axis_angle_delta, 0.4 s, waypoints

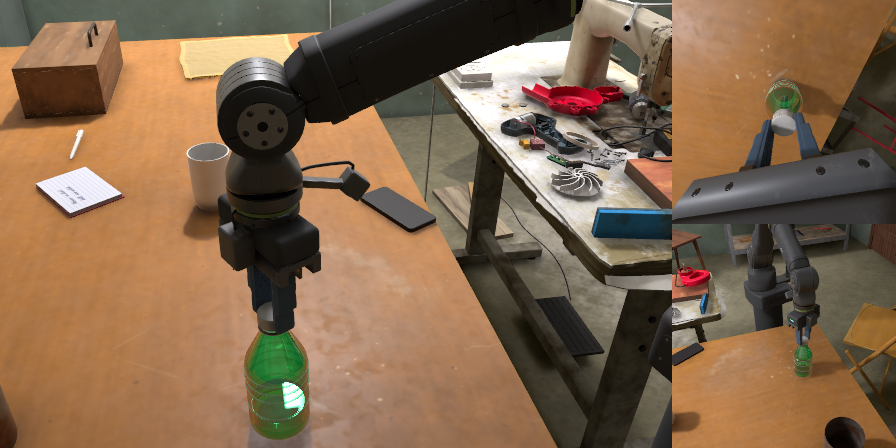R 174 600 164, 0 0 -100, -97 -23 0, 31. Camera -330 754 606, 77 -34 -54, -41 -91 0

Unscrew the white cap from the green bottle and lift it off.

position: 0.0 0.0 -0.3; rotation: 0.00 0.00 1.00 50.1; gripper: 0.0
